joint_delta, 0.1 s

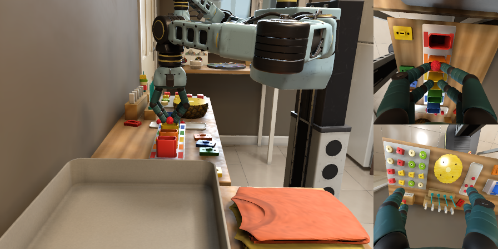R joints 155 88 -123 123 111 -116 -51, 327 -360 285, 0 0 -100, 0 100 0, 112, tips 19 -66 131, 19 66 131, -19 66 131, -19 -66 131. L joints 86 53 -83 114 -90 92 54, 432 178 132, 0 -4 -100, 99 -11 0, 15, tips 19 16 131, 19 -16 131, -19 -11 129, -19 11 130. Torso joints 703. Base. Camera 523 1014 367, -15 -94 -29, -99 16 1

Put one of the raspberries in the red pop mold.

R500499500500500500500500t500500500i500500500m500500500r500500500 L486535487477471494413485t500497499i500504499m500500500r500500500
